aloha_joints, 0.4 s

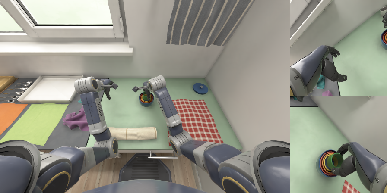R joints -18 31 -9 91 -3 -85 11, 536 -11 885, 0 0 -100, 97 26 0, 49, tips 15 14 124, 24 78 125, 6 78 125, -10 43 56, -22 41 51. L joints -11 25 20 110 -1 -92 -12, 519 229 928, 9 0 -100, -100 0 -9, 76, tips 15 -1 124, 24 -92 125, 6 -92 125, -10 -40 66, -21 -39 59. Torso joints 565. Base. Head 0 53. Camera 108 1 1419, 60 0 -80, 0 -100 0
[-0.184, 0.441, 0.354, 1.914, -0.022, -1.605, -0.202, 0.79, 0.015, -0.001, 0.124, 0.024, -0.092, 0.125, 0.006, -0.092, 0.125, -0.010, -0.040, 0.066, -0.021, -0.039, 0.059, -0.307, 0.543, -0.154, 1.591, -0.044, -1.492, 0.191, 0.51, 0.015, 0.014, 0.124, 0.024, 0.078, 0.125, 0.006, 0.078, 0.125, -0.010, 0.043, 0.056, -0.022, 0.041, 0.051, 0.565, 0.000, 0.000, 0.000, 0.002, 0.919]

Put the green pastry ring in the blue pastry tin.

[-0.184, 0.441, 0.354, 1.914, -0.022, -1.605, -0.202, 0.79, 0.015, -0.001, 0.124, 0.024, -0.092, 0.125, 0.006, -0.093, 0.125, -0.010, -0.041, 0.067, -0.021, -0.039, 0.059, -0.307, 0.522, -0.156, 1.577, -0.048, -1.458, 0.193, 0.36, 0.016, 0.032, 0.122, 0.023, 0.069, 0.124, 0.006, 0.067, 0.122, -0.011, 0.042, 0.056, -0.021, 0.041, 0.051, 0.565, 0.000, 0.000, 0.000, 0.003, 0.918]
